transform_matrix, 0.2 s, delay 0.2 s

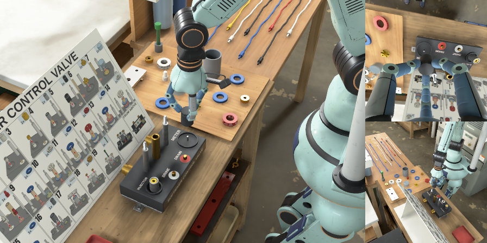R 353 202 175, 1 0 -100, 36 93 0, 28, tips 0 -22 146, 19 10 147, -21 11 146. Base. Camera -49 1047 1067, 31 -63 -71, -89 -45 1
matrix: -0.932 0.363 0.007 0.353 0.363 0.932 -0.003 0.202 -0.008 0.000 -1.000 0.175; gripper: 0.028; thumb: 0.000 -0.022 0.146; index: 0.019 0.010 0.147; middle: -0.021 0.011 0.146
base: 0.000 0.000 0.000

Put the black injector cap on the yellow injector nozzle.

matrix: -0.951 0.310 0.003 0.351 0.310 0.951 0.005 0.298 -0.001 0.006 -1.000 0.182; gripper: 0.014; thumb: 0.000 -0.013 0.143; index: 0.006 0.003 0.141; middle: -0.009 0.005 0.141
